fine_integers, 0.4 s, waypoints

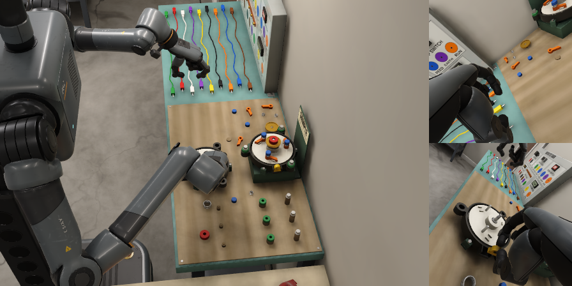R 456 -69 65, 9 12 -99, 23 96 14, 0, tips 17 36 107, 25 55 109, 6 44 64, -13 42 57. L 424 300 119, 1 0 -100, -100 -1 -1, 21, tips 17 -21 108, 26 -72 109, 6 -44 75, -13 -40 66. Base. Camera 367 -922 1148, 7 67 -74, 99 -10 1
45589,-6910,6522,3593,30355,1992,0,1653,3556,10719,2461,5456,10893,560,4422,6350,-1348,4213,5699,42440,30026,11872,-22305,22022,-15,2097,1720,-2060,10764,2629,-7216,10872,560,-4399,7473,-1313,-4043,6629,0,0,0

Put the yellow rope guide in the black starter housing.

45294,-6288,5846,2328,30513,2155,0,1835,4246,10392,2368,4804,10522,560,4423,6392,-1325,4136,5739,42437,30033,11882,-22300,22023,-20,2096,1712,-2024,10754,2634,-7201,10866,560,-4418,7417,-1334,-4047,6582,3,0,-2
